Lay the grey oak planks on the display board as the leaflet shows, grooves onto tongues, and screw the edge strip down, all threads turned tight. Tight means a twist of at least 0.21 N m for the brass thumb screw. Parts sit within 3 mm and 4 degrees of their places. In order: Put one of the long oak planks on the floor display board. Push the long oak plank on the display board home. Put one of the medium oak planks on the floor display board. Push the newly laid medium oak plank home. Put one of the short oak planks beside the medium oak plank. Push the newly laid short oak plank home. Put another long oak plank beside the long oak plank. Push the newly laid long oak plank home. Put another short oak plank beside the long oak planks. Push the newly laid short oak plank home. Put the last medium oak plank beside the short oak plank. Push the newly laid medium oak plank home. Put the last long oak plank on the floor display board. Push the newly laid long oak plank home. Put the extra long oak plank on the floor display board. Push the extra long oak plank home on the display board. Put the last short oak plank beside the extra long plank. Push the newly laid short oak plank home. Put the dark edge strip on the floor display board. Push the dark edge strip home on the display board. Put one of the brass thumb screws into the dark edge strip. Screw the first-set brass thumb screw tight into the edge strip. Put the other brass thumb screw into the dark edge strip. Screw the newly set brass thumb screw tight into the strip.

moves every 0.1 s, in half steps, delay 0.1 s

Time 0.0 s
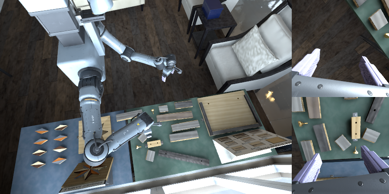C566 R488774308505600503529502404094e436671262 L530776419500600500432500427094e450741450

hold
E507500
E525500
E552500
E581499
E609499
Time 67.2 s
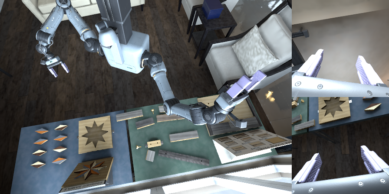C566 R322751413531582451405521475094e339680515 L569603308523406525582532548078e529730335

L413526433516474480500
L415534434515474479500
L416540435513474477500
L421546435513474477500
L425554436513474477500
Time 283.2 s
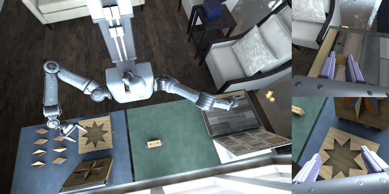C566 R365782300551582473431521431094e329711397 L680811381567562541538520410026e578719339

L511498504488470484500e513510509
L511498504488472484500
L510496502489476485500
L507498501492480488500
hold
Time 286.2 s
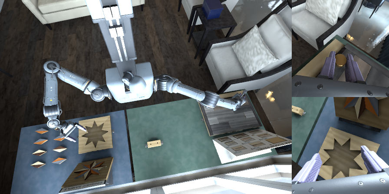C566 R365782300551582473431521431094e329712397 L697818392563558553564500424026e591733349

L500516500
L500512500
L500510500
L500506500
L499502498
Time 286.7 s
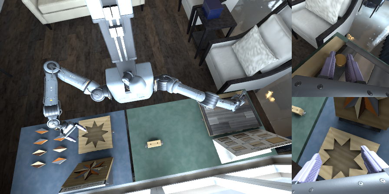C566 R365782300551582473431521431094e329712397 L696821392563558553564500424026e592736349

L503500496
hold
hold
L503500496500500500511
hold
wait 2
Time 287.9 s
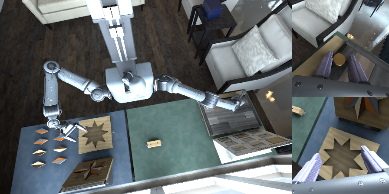C566 R365782300551582473431521431094e329712397 L696821391560562551565500424037e593733351

L501502502478502524500
L499502498476502524500
L496504497477500526500
L497502499479500525500
L498502501478502524500
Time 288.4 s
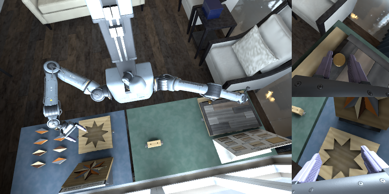C566 R365782300551582473431521431094e329712397 L696822391543583535564499423037e597727366

L497502499476502524500
L497502499476500524500
L498502496478500524500
L498502496478500524500
L498502496476500524500
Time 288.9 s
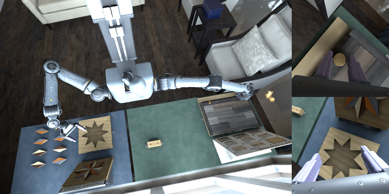C566 R365782300551582473431521431094e329712397 L696823391523596515564497423037e602731382

L498502496476502524500
L498500501483502519500
hold
hold
hold
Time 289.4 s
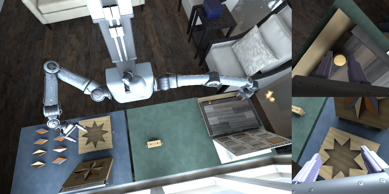C566 R365782300551582473431521431094e329712397 L695823391507600500564496423037e605741392

hold
L501500502500500500463
L500500500
hold
hold
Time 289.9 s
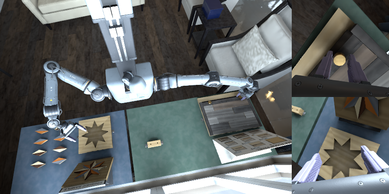C566 R365782300551582473431521431094e329712397 L695823390507600500564496423032e605741392

hold
hold
L503498496499522498500
L503498496502562499500
L503498496506590499500
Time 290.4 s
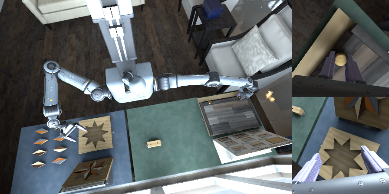C566 R365782300551582473431521431094e329712397 L695823391507600500553496415026e605742392

L503498496508598498500
L503498496508598498500
L503498496506598499500
L503500496508600498500e502516504
L503500496508600498500e504506498
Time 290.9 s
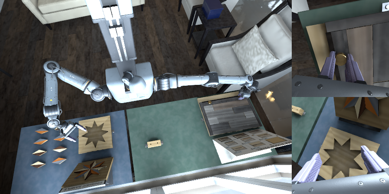C566 R365782300551582473431521431094e329711397 L695823391507600499464502407026e605748394

L502500495508598498500e502498495
L502500495508598498500e498500496
L502500495506598499500e501500497
L502500495506600499500e499498498
L502500495506600499500e499500498
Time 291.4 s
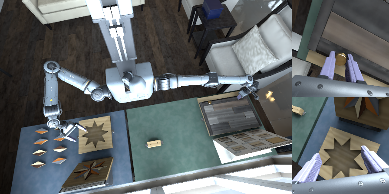C566 R365782300551582473431521431094e329711397 L695823391506600500404506474026e605748394

L502500495506600499500e499500498
L502500495506600499500e497500499
L502500495506598499500e497500499
L502500495506598499500e499498498
L502500495506600499500e499498498
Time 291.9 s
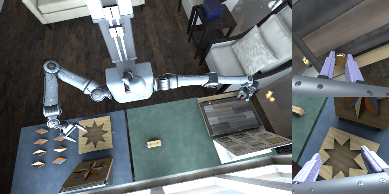C566 R365782300551582473431521431094e329711397 L695823391507600500423505563026e605748394

L502500495506600499500e500502500
L502500495507598501500
L502500495506576499500
L502500495504536498500
hold
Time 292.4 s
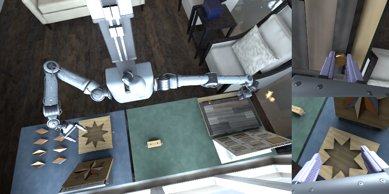C566 R365782300551582473431521431094e329711397 L695823391507600499493501600026e605750395

hold
L502498495502502499511
hold
hold
L501500497
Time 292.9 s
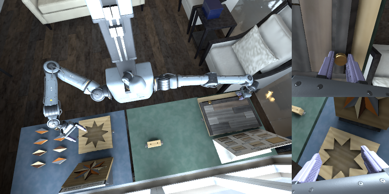C566 R365782300551582473431521431094e329711397 L695822390507600500495501600037e605750395

L499502503501492502500
L499502503498454501500
L500500500494414501500e500478491
L501498497493398499500
L502498499493396499500
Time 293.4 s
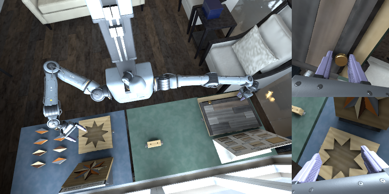C566 R365782300551582473431521431094e329711397 L695823390507600500443504582037e605746393

L501500502493396499500
L498502501494396501500
L500500500494396501500
L500500500493394499500
L500500500493396499500
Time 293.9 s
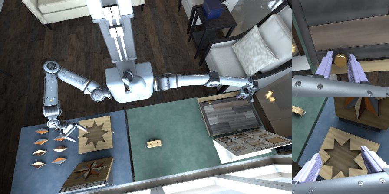C566 R365782300551582473431521431094e329711397 L695823391507600500400507494037e605741392

L500498500493396499500
L500500500494396501500
L500500500494396501500
L500502500493396499500e500498500
L502500499493396499500
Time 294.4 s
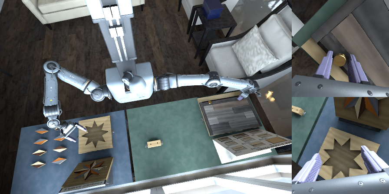C566 R365782300551582473431521431094e329711397 L695823390507600500453503412037e605741391

L500498500494396501500e499500498
L500500500494396501500
L500500500493396499500e501498502
L500500500493396499500e499492503
L500500500493394499500
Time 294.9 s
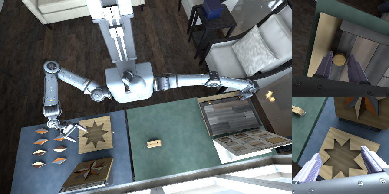C566 R365782300551582473431521431094e329712397 L695823390507600500549497413037e605741391

L500500500492394502500e499502503
L499500498492394502500
L499500503494392501500
L500500500493394499500e500498500
L500500500493396499500
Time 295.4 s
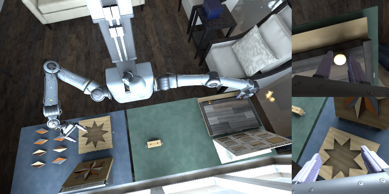C566 R365782300551582473431521431094e329711397 L695823390507600500600493497037e605741391

L500500500491396500500e499496503
L500500500492402502500
L500500500496440502500
L500500500500480500500
hold
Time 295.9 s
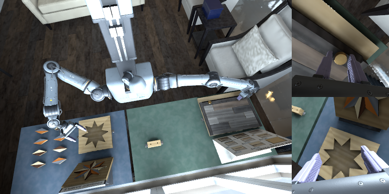C566 R365782300551582473431521431094e329711397 L695823390507600500580494560037e605742391

L500500500500500500463
hold
hold
hold
hold
hold
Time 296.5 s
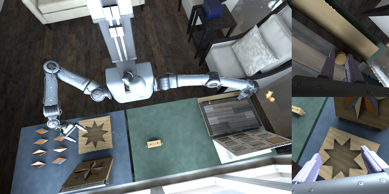C566 R365782300551582473431521431094e329711397 L695823390507600500580494560026e605742391

L498500501500508500500
L500500500502546499500
L500500500506586499500
L500500500508602498500
L501500502508604498500e503506501
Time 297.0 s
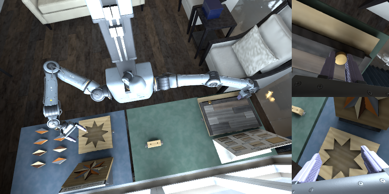C566 R365782300551582473431521431094e329711397 L695823390507600499598494519026e605741392

L503500501508604498500
L503500501508604498500
L504500500508604498500
L504500500508606498500
L504500500508606498500
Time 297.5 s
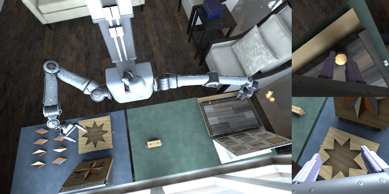C566 R365782300551582473431520431094e329711397 L694823390506600500568495427026e605746394

L506500499508604498500e500508500
L506500499508604498500
L507498497507606497500e499500498
L507498497507606497500e502494495
L506498495507604497500e500496496
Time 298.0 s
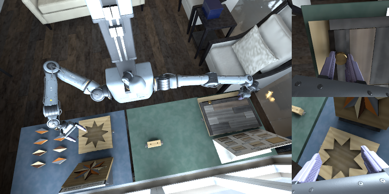C566 R365782300551582474431521431094e329711397 L694823391506600499473501404026e605748395

L506498495507604497500e500496496
L506498495508606498500e500500496
L506498493508606498500e500502496
L505498491505606497500e501498497
L505500491505606497500e501498497
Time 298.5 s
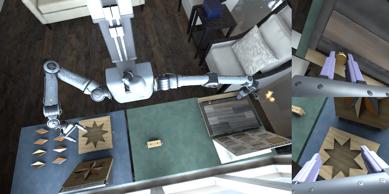C566 R365782300551582474431521431094e329712397 L695823392506600501404506472026e605748394

L503500492505606497500e500502500
L503500492506606499500e501500497
L500500491506606499500e501498497
L500500491506606499500e499498498
L498500492507606501500e499500498
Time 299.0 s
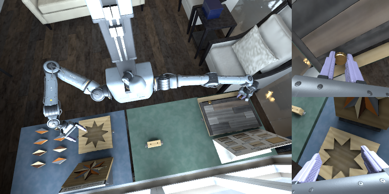C566 R365782300551582474431521431094e329711397 L695823391508600500426505567026e605748394

L498500492507604501500e499500498
L497500493508604503500e497504499
L497500495508606503500e501512502
L497500495507598501500
L498500496504560500500
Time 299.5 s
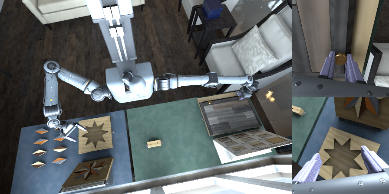C566 R365782300551582473431521431094e329711397 L695823391507600499518499598026e605751395

hold
hold
L498500496502500499500
hold
hold
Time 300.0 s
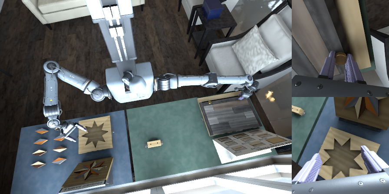C566 R365782300551582473431521431094e329711397 L695823391507600499535498594026e605751395

L498500496501498502511
hold
hold
hold
L500500500500492500500
